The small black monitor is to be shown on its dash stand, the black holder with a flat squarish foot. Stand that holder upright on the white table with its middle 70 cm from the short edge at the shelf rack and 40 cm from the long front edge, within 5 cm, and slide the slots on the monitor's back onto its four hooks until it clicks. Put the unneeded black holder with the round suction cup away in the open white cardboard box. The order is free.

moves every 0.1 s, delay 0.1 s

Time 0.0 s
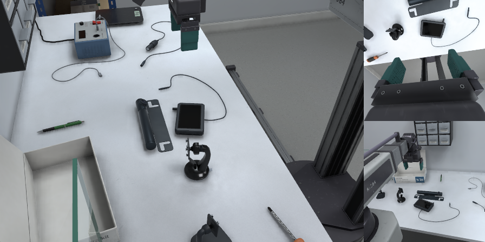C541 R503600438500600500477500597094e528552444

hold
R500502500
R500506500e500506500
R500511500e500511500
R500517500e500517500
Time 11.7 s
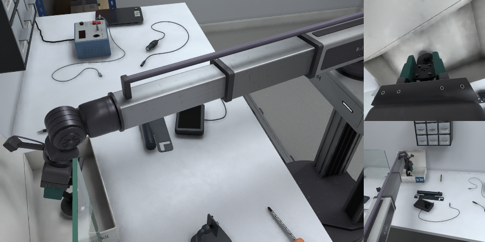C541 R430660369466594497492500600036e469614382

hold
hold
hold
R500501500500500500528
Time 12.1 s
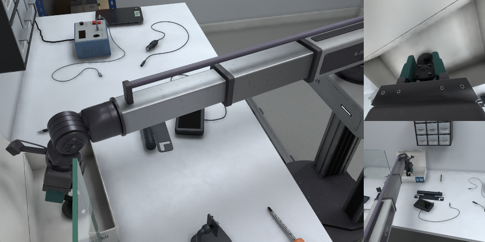C541 R430660369466594497492500600036e469615382

hold
hold
hold
hold
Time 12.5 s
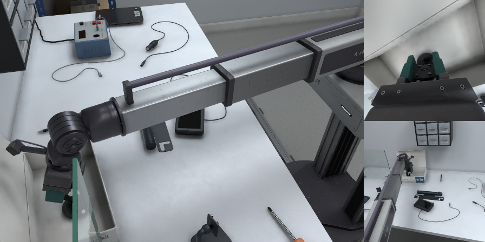C541 R430661369466594497492500600042e469615382

hold
hold
hold
hold
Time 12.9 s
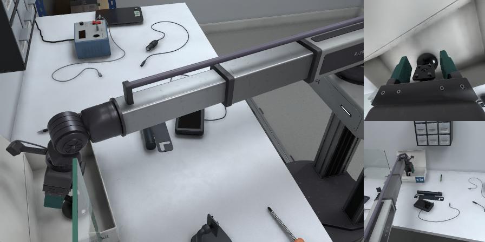C541 R430661369466594497492500600064e469615382

hold
R500498500
R500493500e500493500
R500485500e500485500
R500477500e501480500
R500472500e502477500
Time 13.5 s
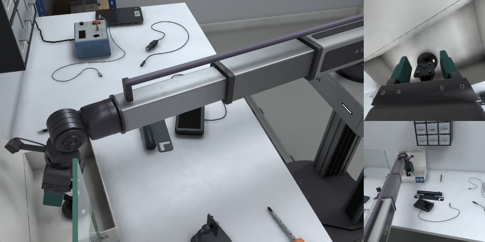C541 R430657369466594497492500600064e469610382

R500470500e502477500
R500472500e501477500
R500476500e499477500
R500485500e497484500
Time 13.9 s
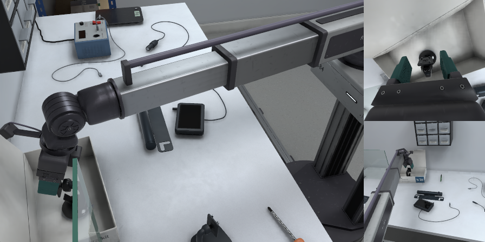C541 R430646369465593497492500600064e469599382

hold
hold
hold
hold
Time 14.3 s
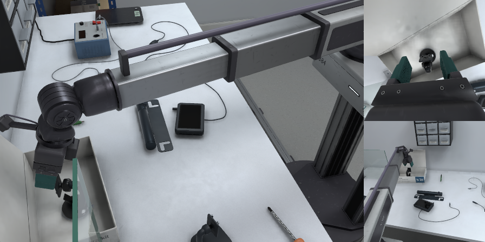C541 R430644369466594497492500600064e469598382

R502500500500500500517
R515500501500499500500
R531500502500498500500
R547500503500497499500
